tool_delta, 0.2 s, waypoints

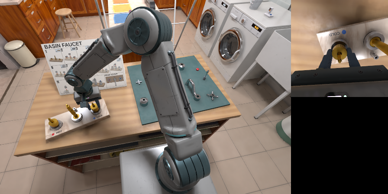R -271 604 385, -1 100 0, -95 -1 -32, 37. Base. Camera 682, 0 80 59, 100 0 0

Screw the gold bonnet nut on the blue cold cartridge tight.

R500499500501500556463 B500500500
